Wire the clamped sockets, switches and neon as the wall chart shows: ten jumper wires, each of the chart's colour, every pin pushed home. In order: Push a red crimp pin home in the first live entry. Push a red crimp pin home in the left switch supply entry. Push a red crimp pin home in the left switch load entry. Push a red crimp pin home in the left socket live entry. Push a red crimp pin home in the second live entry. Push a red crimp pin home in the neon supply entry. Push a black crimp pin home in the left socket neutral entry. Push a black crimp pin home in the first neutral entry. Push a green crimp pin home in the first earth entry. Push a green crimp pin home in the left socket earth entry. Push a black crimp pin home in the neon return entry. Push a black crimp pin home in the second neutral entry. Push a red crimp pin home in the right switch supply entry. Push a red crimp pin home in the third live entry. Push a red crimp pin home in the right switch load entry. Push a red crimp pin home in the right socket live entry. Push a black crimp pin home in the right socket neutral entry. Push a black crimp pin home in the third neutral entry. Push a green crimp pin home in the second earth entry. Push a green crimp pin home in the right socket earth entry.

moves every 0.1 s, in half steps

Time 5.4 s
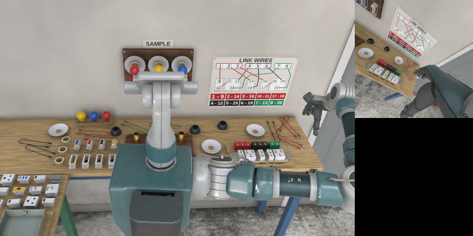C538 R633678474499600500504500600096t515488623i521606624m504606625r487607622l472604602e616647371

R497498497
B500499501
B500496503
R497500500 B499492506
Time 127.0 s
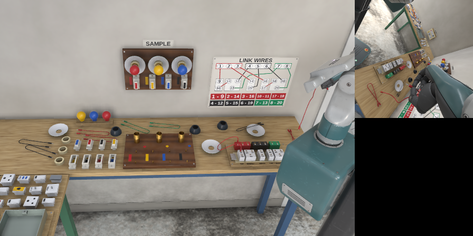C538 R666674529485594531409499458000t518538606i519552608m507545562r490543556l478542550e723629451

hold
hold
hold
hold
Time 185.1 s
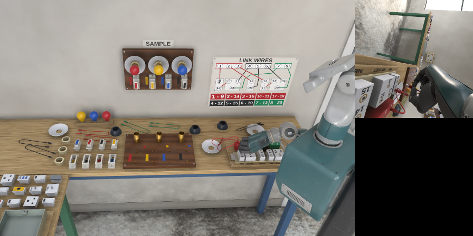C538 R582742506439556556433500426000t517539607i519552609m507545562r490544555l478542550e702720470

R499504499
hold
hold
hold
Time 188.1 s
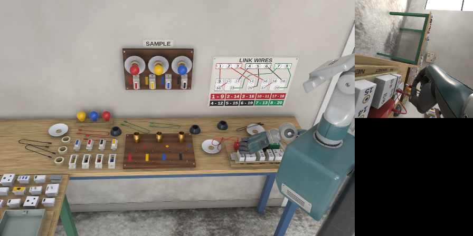C538 R582743506439556556433500426000t517539607i519552609m507545562r490544555l478542550e702720470

hold
hold
hold
hold
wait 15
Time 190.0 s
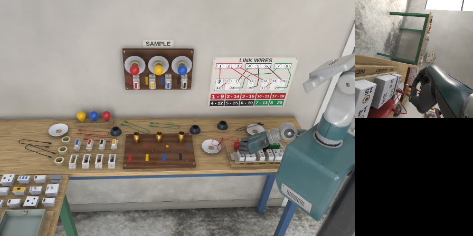C538 R582743506439556556433500426000t517539607i519552609m507545562r490544555l478542550e702720470

hold
hold
hold
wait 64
R501500496504500507500
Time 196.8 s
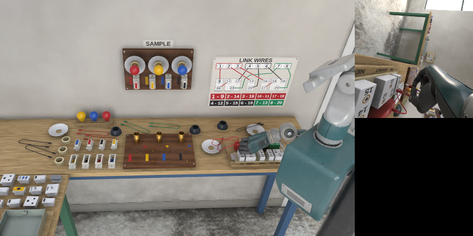C538 R582743506439556556433500426000t517539607i519553609m507545562r490544555l478542550e702720470

R503502494511500514500
R504506490516500521500
R504506490520500525500
R506510491521500527500
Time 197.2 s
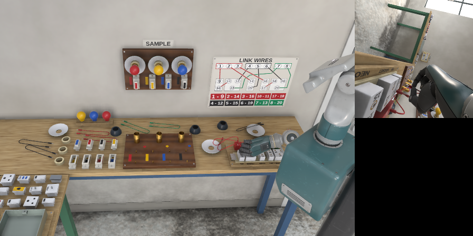C538 R583743505432541561433498426000t517539607i519553609m507545562r490544555l478542550e706719464

R506512494520500525500
R504512496517502520500
R503510494513502515500
R500510494509500511500
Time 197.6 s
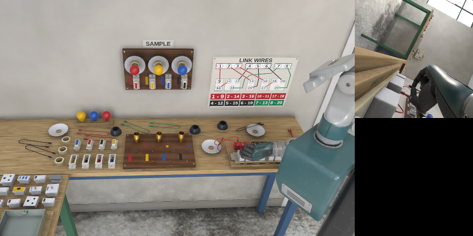C538 R584745504428524565433496426000t517539607i519553609m507545562r490544555l478542550e705723452

R499508496506500506500
R499504499503500503500
hold
hold
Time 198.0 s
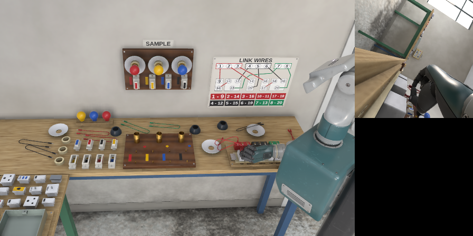C538 R585746504427519566433496426000t517539607i519553609m507545562r490544555l478542550e702726447

hold
hold
hold
R497500500
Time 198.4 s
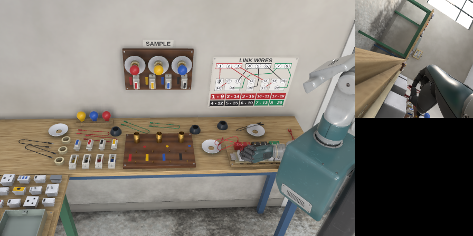C538 R584746504427519566433496426000t517539607i519553609m507545562r490544555l478542550e702726447

hold
hold
hold
R499500499
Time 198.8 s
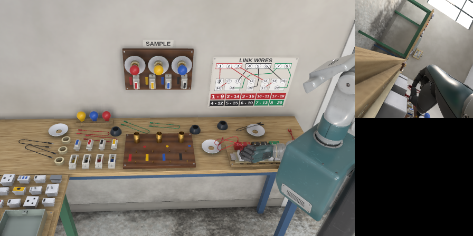C538 R584746504427519566433496426000t517539607i519553609m507545562r490544555l478542550e702726447

hold
hold
R499502499
R499506499
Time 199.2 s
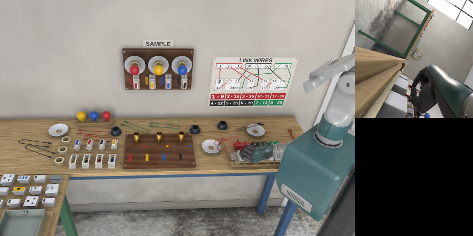C538 R584746504427519566433496426000t517539607i519553609m507545562r490544555l478542550e702726447

R499510499
R499510499
Rt503516490i504484488r500499500
Rt504519487i504482485
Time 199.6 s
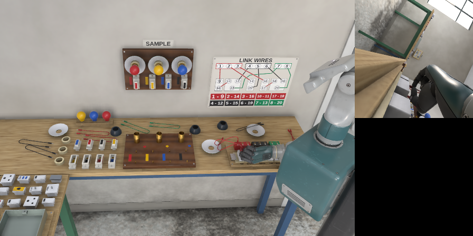C538 R584747504427518566433496426000t516539607i519553609m507545562r490544555l478542550e701727446

Rt504521485i505479483
Rt505523483i506477481
Rt506527479i507475477
R499502499t506528477i507474475
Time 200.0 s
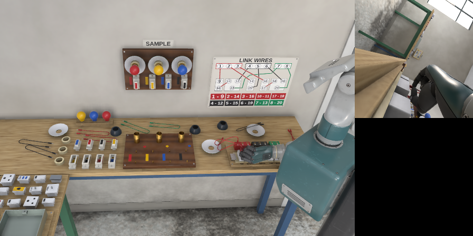C538 R584747504427518566433496426000t516539607i519553609m507545562r490543556l478542550e701727446

R499496499
R496496499
Rt506526479i507475477
R497504500t505522483i506477481m500500499r499501499
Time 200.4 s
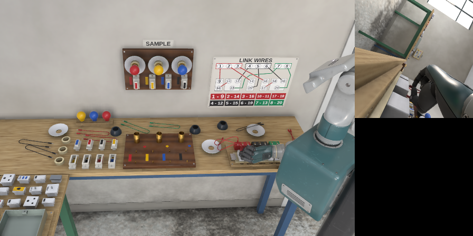C538 R584747504427519566433496426000t516539607i519553609m507545562r490543556l478542550e702726447

R499508499t504519487i505481485m500501498l500501499
Rt503515491i503484489m500500499
Rt504517489i504482487
Rt505520486i505480484m500499501l500499501
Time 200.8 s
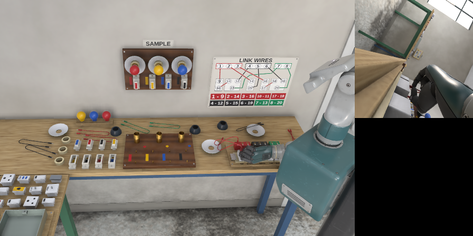C538 R584747504427518566433496426000t516539607i519553610m507546561r489544555l478543550e701727446

Rt505522483i505478481r500500501
Rt506526480i507475478m500500501
R499500499t506528477i507474475
R499496499l501500500
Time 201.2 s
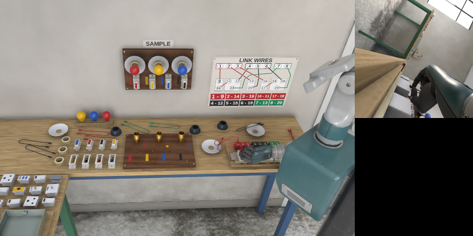C538 R584747504427519566433496426000t516539607i519553609m507545562r490544556l477542551e702727447

R501496499
R503498497t505524481i506476479
R503504497t505521485i505479483m500500499r500501498l500501499
R500506497t504517489i504482487m500501498
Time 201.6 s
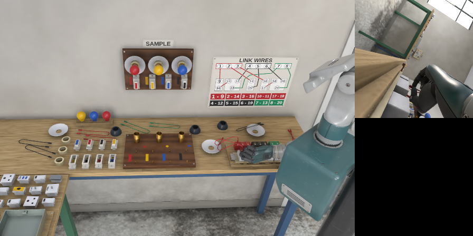C538 R585747504427519566433496426000t516539607i519553609m507545562r490544555l478542550e702726446

R499506499t503514491i503485489m500500499r500500499
Rm500500501
Rt504516489i504483487r500500501l501499501
Rt504519487i504481485
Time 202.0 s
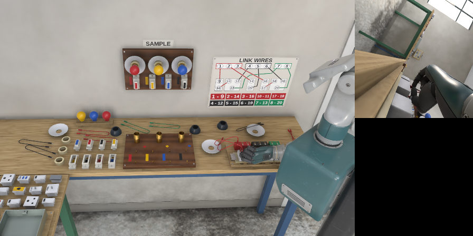C538 R585748504427519566433496426000t516539607i519553609m507546562r490544555l477543550e702726446

Rt505522483i505478481
R497506500t505524482i506477480r500499500
R497510500t505526480i506475478
R499508499t506528477i507474475
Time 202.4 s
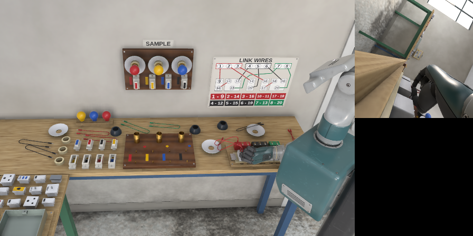C538 R585748504427519566433496426000t516539607i519553609m507546562r490543556l478542550e701727445

hold
hold
R497504500500500503500
R499502499497500506500
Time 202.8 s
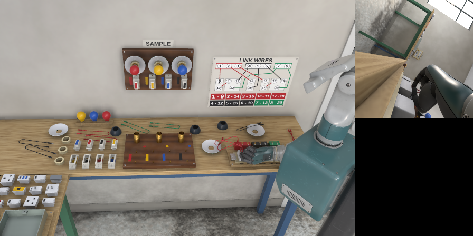C538 R585748504427518566433495426000t516540607i519553609m507546562r490543555l478542550e701727445

hold
R497504500
hold
hold
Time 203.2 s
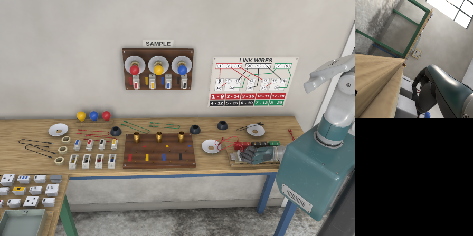C538 R585748504426517565433493426000t516540607i519553609m507546562r490543555l478542550e700728444

R496502499
R496498499501500499500
hold
hold
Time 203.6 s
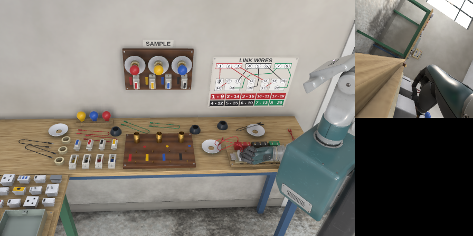C538 R585748504427518566433494426000t516540607i519553609m507546562r490543555l478542550e701728444

R499502499
R499504499
R497506500499500501500t506526479i507474477
Rt506526478i507474476
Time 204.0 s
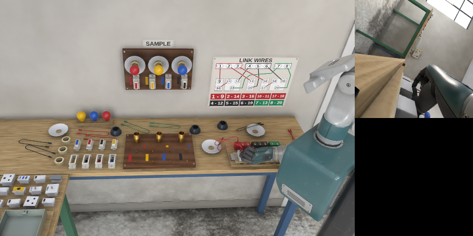C538 R585748504426517565433493426000t516540607i519553609m507546562r490543555l478542550e700728444

Rt506527477i507473475
hold
Rm500499501
R499504499t505521484i505479482m500499503r500499502l500499501
Rt503508494i502493493m499498507r500498506l501499503
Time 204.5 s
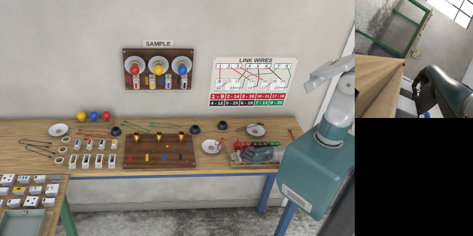C538 R585748504426517565433493426000t516539607i519553609m507545564r490542557l478541551e700728443

Rt502497499i500504498m499501508r500498509l501498507
R497504500t502496499i499506498m499499509l501499505
Rt501495500i498505499m500500506r500499504
Ri499503500m500499503r500500502l500500502
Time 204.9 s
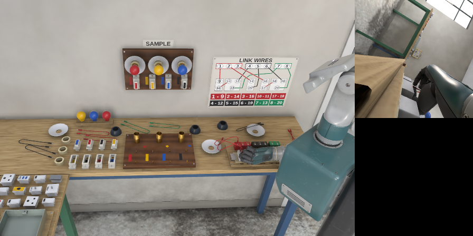C538 R585749504426517565433493426001t518535606i518559607m506544574r490540565l479540557e700728443

Rt500499500
R497498497499500499500i500499500r500500501l500500502
R499496499493498490500
R497494500483498480500
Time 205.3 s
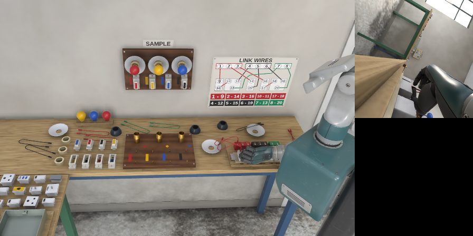C538 R585749504427523564433493426001t518535606i518558607m506543574r490540566l478540559e702726447

R499492501476498473500
R497490500473496470500l501499501
R496488499471496469500e514430614
R494488500466496463500e488472572
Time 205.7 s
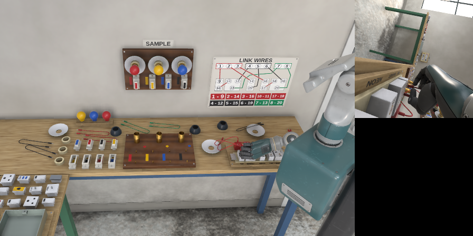C538 R585748505432547557434493425001t518535606i518558607m506543574r490540566l479539560e709711473

R494490500462498456500
R497492503457498449500
R497494506453498445500
R497494506450498445500
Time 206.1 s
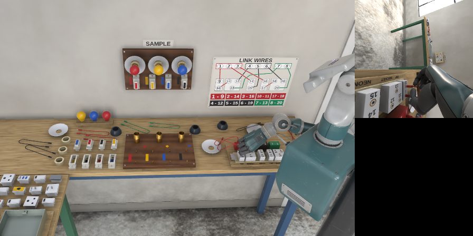C538 R585748505458585532433494426001t518535606i518558607m506543574r490540566l479539560e699711488

R496494504452498447500
R496494501456498451500
R497494500463498458500
R499496499473498468500
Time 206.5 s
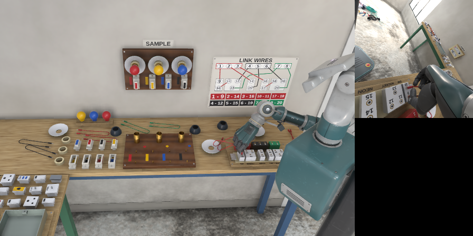C538 R585747504489599503433495426001t518535606i518558607m506543574r490540566l479539560e683713500

R499498499480498478500
R499500499490498487500
hold
R500500497500500500500
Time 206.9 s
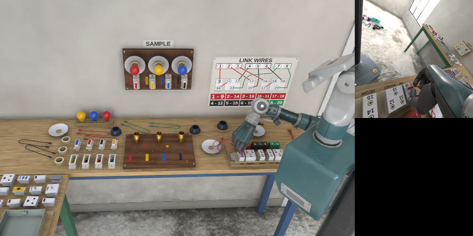C538 R585747504497600496433495426001t518535606i518558607m506543574r490540566l479539560e677714503

hold
hold
hold
hold
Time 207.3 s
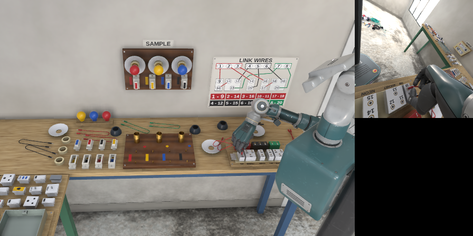C538 R585747504496600496433495426001t518535606i518558607m506543574r490540566l479539560e677714503

R500500497
hold
Rm500501501
hold
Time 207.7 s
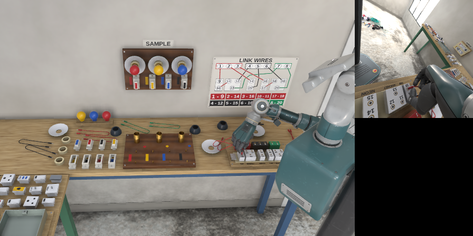C538 R585747504496600496433495426001t518535606i518558607m506544574r490540566l479539560e677714503

hold
hold
hold
R500502494t500504500i501496500
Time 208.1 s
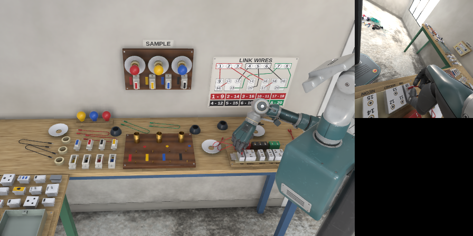C538 R585747504496600496433495426001t518535606i518558607m506544575r490540566l479539560e677714503

R500502492
Ri501496500m500499500
R500502497t500502500i500496500
Rt500503500i500496500
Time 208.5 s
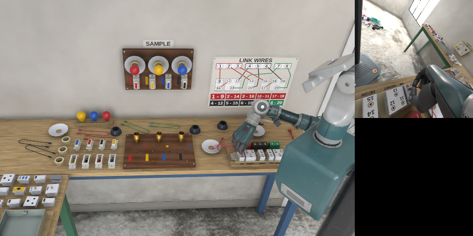C538 R585748504496600496433495426000t518539606i519553608m506543574r490540566l479539560e677714503

Ri500496500
R499502496t500504500i501496499
R499506496i500499500
R500514497t501510494i502490494m500501498r500500499l500501499
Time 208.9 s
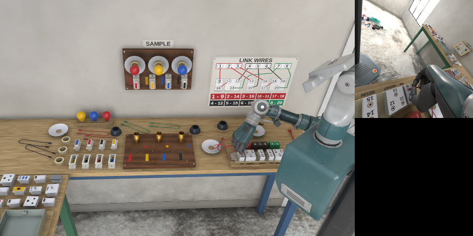C538 R585748503496600496433495426000t518540607i519553608m506543574r490540566l479539560e677714503

R500520497t503520486i504481486m500500497r500500497l500500497
R500524497t505526478i507475478m500500497
R500524497m500500497r500500497l501500497
R501522499i506476479m500500497r500500497
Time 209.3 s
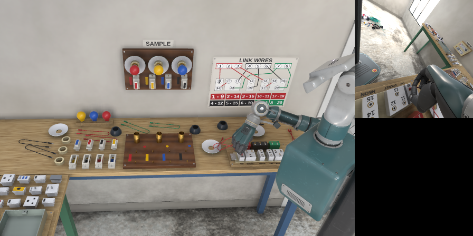C538 R585750503496600496433494426000t518541605i519553607m506544570r490540563l479539556e677715502

Rt504525480m500500497r500500497l501501498
Ri506475480m500500497r500500497l500500498
Rm500500497r500500497l500500498
Ri506475481m500500497l500500498
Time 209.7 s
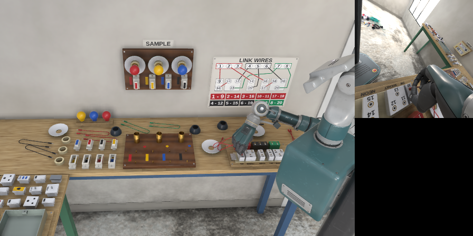C538 R585750503496600496433494426000t518541605i519553607m506544566r490540559l479539554e677715502

Rm500500497r500501498l500501498
Rr500501498
Rm500501498l500501499
Rr499501499l500501499
R501522499
Rr500501499l500501499
Rr500502499
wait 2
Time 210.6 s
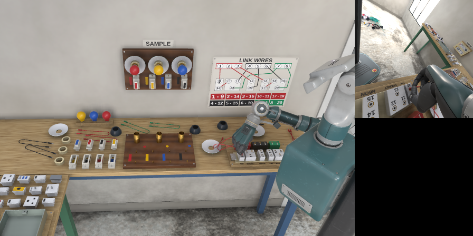C538 R585750503495600496433494426000t518541605i519553606m506545563r490543556l478542551e677715502

R500512497
R500502497
R500496497i506475480
R500492497
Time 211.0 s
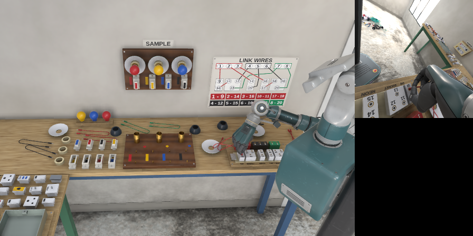C538 R585749503496600496433495426000t518541606i519553608m506545563r490543556l478542551e677714503

R500494497
Rt504524480i506476480
Rt503521484i505479484m500501498r500501499l500500499
Rt503518487i504482487r500501498l500501498
Rt502514491i503486491l500501499
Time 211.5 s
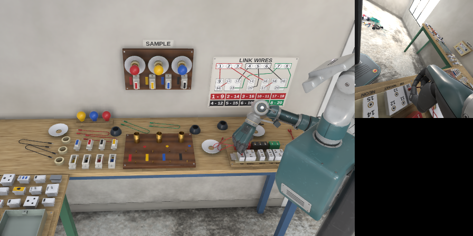C538 R585749503496600496433495426000t518541607i519552608m506546561r490544555l478543549e677714503

hold
Rt502512492i503488492m500500501r500500501l500499501
Rt501505495i501496495m500499505r500498504l501498503
Rt500496499i499506499m500497507r500496508l501497505
Rt500493500i499509500m500498510r500497510l501497508
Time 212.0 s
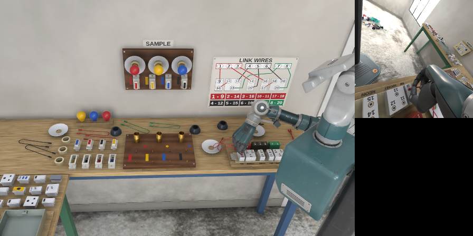C538 R585749503496600496433495426000t518539606i519555607m507543567r490540560l478540554e677714503

Rt500492500i499509500r500499507
hold
Rt500498500i500501500m500500502r500500501l500500502
Rm500500502
R499488499500496500500
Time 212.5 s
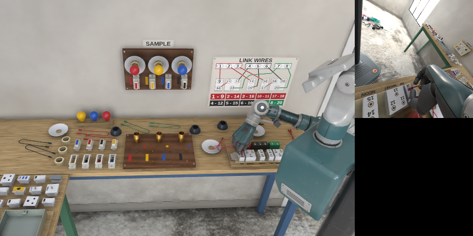C538 R585748503496600496433495426005t518532606i518562608m507543573r490540566l478539559e677714503

R497466503501490501500
R493454507501480501500
R489456514501466504500
R486468520503454506500
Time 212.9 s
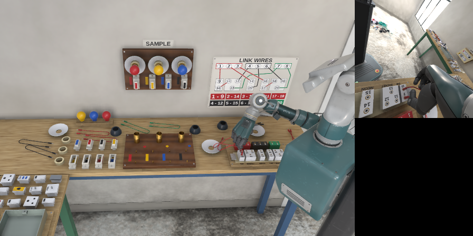C538 R584741506495600496445494417005t518532606i518562608m507543574r490540566l478539559e672712507

R486478526504446507500
R485486527501442507500e439482530
R483488526501442507500e445462539
R483492526500442508500e451444544
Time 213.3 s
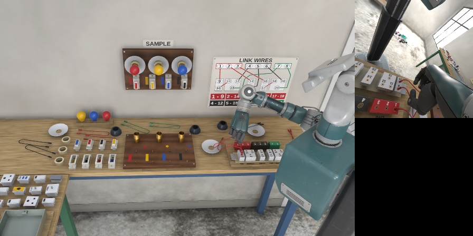C538 R580737511491599495483493402005t518532606i518562608m507543574r490540566l478539559e660707514

R485494527500442508500e449438543
R486496528499442507500e448440536
R485496530499442507500e445442530
R483498528497442509500e441442526
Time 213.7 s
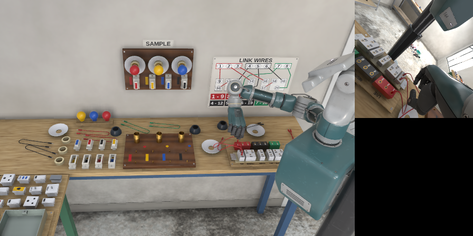C538 R577736518488599489526492404005t518532606i518562608m507543574r490540566l478539559e649695521

R485500527496442507500e437442522
R485504527494442506500e432446515
R483508528494442506500e429446509
R483512528494440506500e428450502
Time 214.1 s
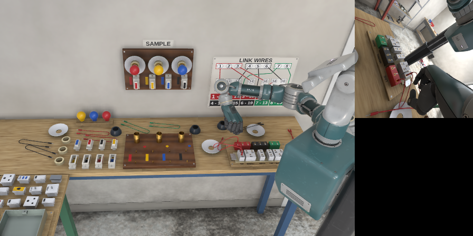C538 R574737524490597479563490423005t518532606i518562608m507543574r490540566l478539559e635683525

R485516530494440506500e425454496
R485524530493442504500e421460489
R485534530494442503500e416472482
R485542527494444503500e423490475
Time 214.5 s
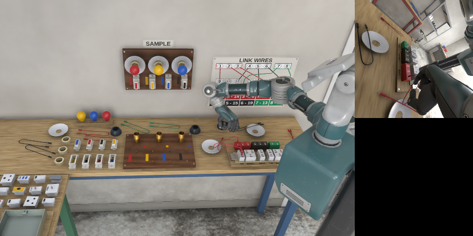C538 R571743531497596471590490457005t518532606i518562608m507543574r490540566l478539559e619675523

R487548521493452501500e425502471
R490546516494464500500e438506469
R493540510499476501500e456512476
R497528503500488500500
